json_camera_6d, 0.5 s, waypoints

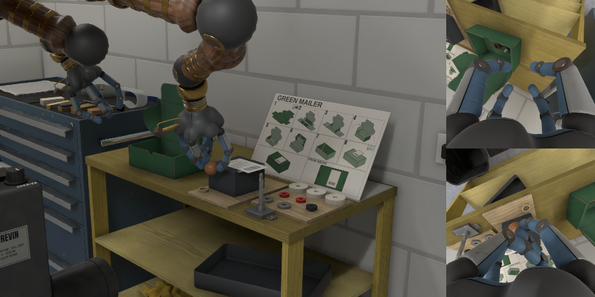R -48 42 1609, 12 83 55, 33 -55 77, 0, tips 0 34 118, 10 0 179, 0 -2 159, -41 0 180. L -377 -121 1939, 57 79 24, -81 59 -3, 60, tips 0 40 179, 40 0 179, 0 -40 179, -40 0 178. Base. Camera 573, 0 -96 -27
{"right": {"position": [-0.048, 0.042, 1.609], "rotation": [-0.936, -0.087, 0.342, 0.331, -0.552, 0.765], "gripper": 0.000, "thumb": [0.000, 0.034, 0.118], "index": [0.010, 0.000, 0.179], "middle": [0.000, -0.002, 0.159], "ring": [-0.041, 0.000, 0.180]}, "left": {"position": [-0.377, -0.121, 1.939], "rotation": [0.162, 0.178, -0.970, -0.808, 0.589, -0.027], "gripper": 0.060, "thumb": [0.000, 0.040, 0.179], "index": [0.040, 0.000, 0.179], "middle": [0.000, -0.040, 0.179], "ring": [-0.040, 0.000, 0.178]}, "base": [0.000, 0.000, 0.000]}

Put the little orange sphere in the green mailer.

{"right": {"position": [-0.094, -0.016, 1.701], "rotation": [-0.972, -0.063, 0.228, 0.229, -0.489, 0.842], "gripper": 0.000, "thumb": [0.000, 0.034, 0.122], "index": [0.004, 0.000, 0.176], "middle": [0.000, -0.009, 0.154], "ring": [-0.033, 0.000, 0.178]}, "left": {"position": [-0.377, -0.121, 1.940], "rotation": [0.162, 0.178, -0.971, -0.808, 0.589, -0.027], "gripper": 0.060, "thumb": [0.000, 0.040, 0.179], "index": [0.040, 0.000, 0.179], "middle": [0.000, -0.040, 0.179], "ring": [-0.040, 0.000, 0.178]}, "base": [0.000, 0.000, 0.000]}
